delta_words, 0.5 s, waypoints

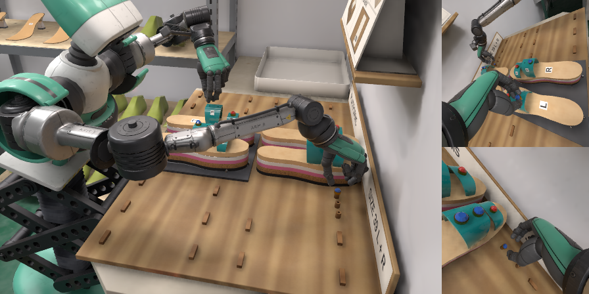R 278 510 718, 5 100 0, 99 -5 14, 28, tips 16 25 124, 23 68 125, 7 68 126, -10 40 66, -22 39 59. L -31 424 997, 0 100 0, -47 0 88, 9, tips 15 -35 124, 23 -59 125, 7 -58 125, -10 -43 56, -22 -42 51. Base. Camera 581, 0 51 86, 100 0 0

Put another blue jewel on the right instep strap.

R left 1 down 19 away 6 tipaway 0 close 1t500500500i500500500m500500500r500500500l500500500 L right 1 down 7 near 1 close 9t501493498i500503499m500504499r500500500l501500500 B500500500
